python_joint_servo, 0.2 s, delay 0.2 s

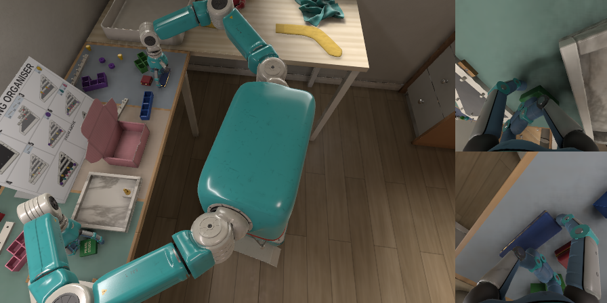R joints 98 63 -95 81 105 -76 23, 562 -327 776, -1 0 -100, 98 20 -1, 0, tips 0 23 83, 58 0 123, 0 -1 101, -58 0 123. L joints 85 72 -80 91 -90 99 -21, 486 423 773, -19 29 -94, 50 -80 -34, 0, tips 0 -23 80, 18 0 123, 0 6 96, -66 0 123. Torso joints 261. Base. Camera 15 337 1602, 15 -43 -89, -94 -33 0
right.servo_j([1.712, 1.106, -1.660, 1.411, 1.840, -1.326, 0.399])
right.gripper.move(0.000)
right.move_thumb(0.000, 0.023, 0.083)
right.move_index(0.058, 0.000, 0.123)
right.move_middle(0.000, -0.001, 0.101)
right.move_ring(-0.058, 0.000, 0.123)
left.servo_j([1.483, 1.252, -1.392, 1.581, -1.578, 1.723, -0.373])
left.gripper.move(0.000)
left.move_thumb(0.000, -0.023, 0.080)
left.move_index(0.018, 0.000, 0.123)
left.move_middle(0.000, 0.006, 0.096)
left.move_ring(-0.066, 0.000, 0.123)
torso.move(0.261)
base.move(0.000, 0.000, 0.000)

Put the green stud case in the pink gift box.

right.move_thumb(0.000, 0.024, 0.086)
right.move_index(0.051, 0.000, 0.123)
right.move_middle(0.000, -0.009, 0.092)
right.move_ring(-0.051, 0.000, 0.123)
left.move_thumb(0.000, -0.023, 0.085)
left.move_index(0.006, 0.000, 0.122)
left.move_middle(0.000, 0.012, 0.086)
left.move_ring(-0.053, 0.000, 0.124)
